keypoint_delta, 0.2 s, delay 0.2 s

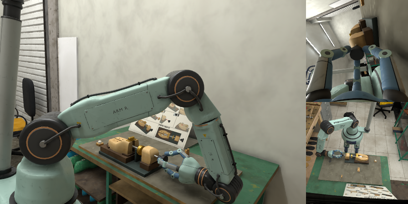R 65 382 783, -76 0 65, -48 68 -56, 32, tips 0 -25 147, 21 12 146, -19 11 146. Base. Camera 465, 1 20 98, 100 -5 0

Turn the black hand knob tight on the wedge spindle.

R500498500508510509492493491t500496500i503502500m497502500 B500500500
